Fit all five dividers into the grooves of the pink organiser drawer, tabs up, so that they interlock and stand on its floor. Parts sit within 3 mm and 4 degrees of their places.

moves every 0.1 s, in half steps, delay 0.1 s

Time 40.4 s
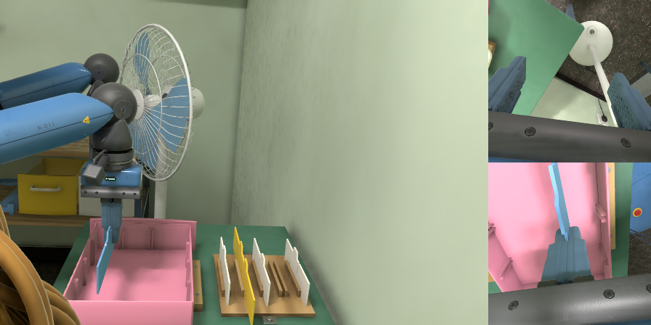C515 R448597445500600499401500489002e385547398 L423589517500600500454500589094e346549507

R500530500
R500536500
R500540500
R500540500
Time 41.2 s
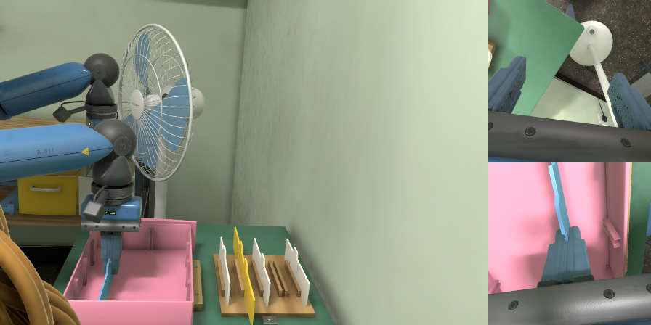C515 R448612445500600499401500488002e384546398 L423589517500600500454500589094e346549507

hold
hold
R498502499500498500516
hold
hold
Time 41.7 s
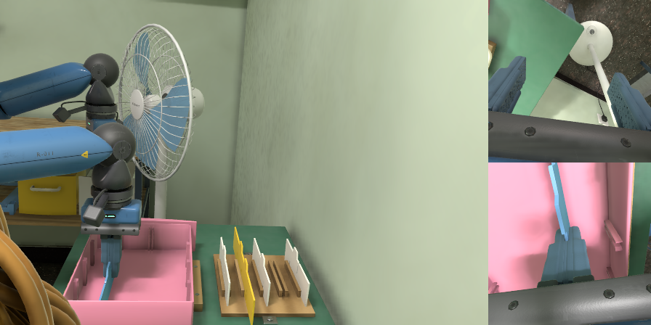C515 R448612445500600500401500488002e384546398 L423589517500600500454500589094e346549507

hold
hold
hold
R500488500
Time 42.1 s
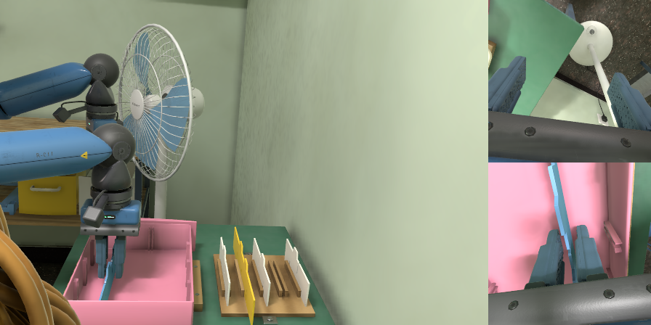C515 R448612445500600500401500488018e384546398 L423589517500600500454500589094e346550507

R500470500
R500452500
R500438500
R508446501
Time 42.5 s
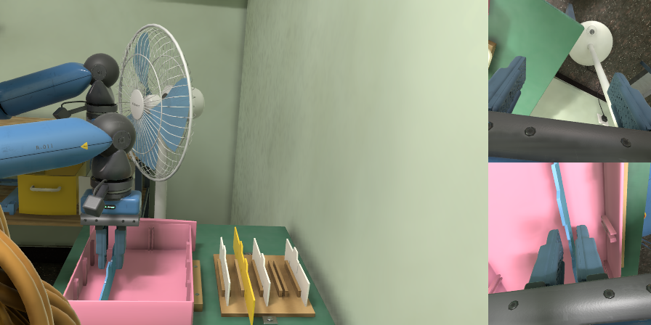C515 R448602445500600500401500488018e384546397 L423589517500600500454500589094e346549507

R523470503
R543490505
R572496508
R589498511
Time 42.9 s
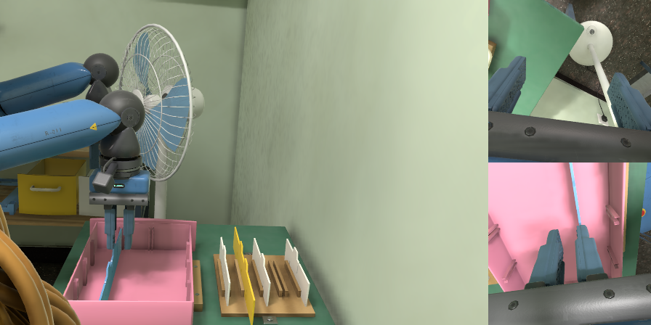C515 R455598446500600500401500488018e391548404 L423589517500600500454500589094e346550507

R593500510
R591500510
R591498510
R591498510
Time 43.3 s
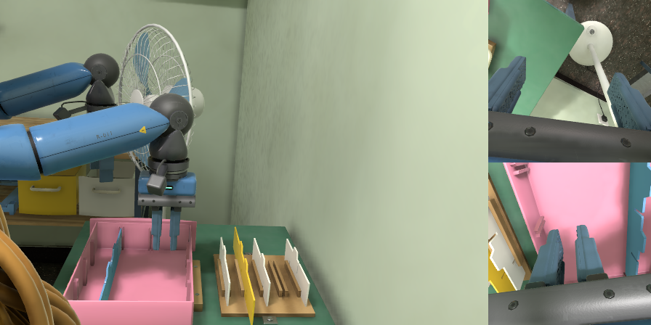C515 R478598449499600500401499488018e407550414 L423589517500600500454500589094e346549507

R591498510
R590500511
R590500511500502500500
R589498511
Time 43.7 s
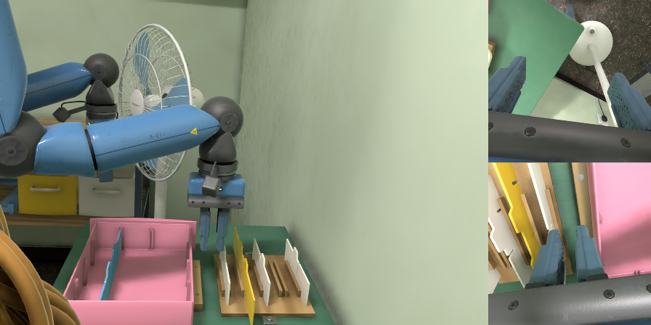C515 R496598451499600500401499488018e426547421 L423589517500600500454500589094e346549507

R585500509501500498500
R567502506
R544504503
R523514503
